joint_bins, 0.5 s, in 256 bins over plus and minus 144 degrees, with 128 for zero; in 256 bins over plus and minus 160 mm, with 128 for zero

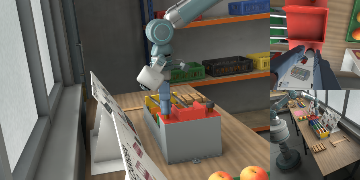R joints 54 53 65 0 61 13, 446 -570 1017, 0 -1 -100, 92 39 0, 32. Torso joints 272. Base. Camera 1349 -154 1343, -84 -48 -24, -47 87 -11

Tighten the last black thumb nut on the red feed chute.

128 126 132 128 126 74 91 128 128 128 128
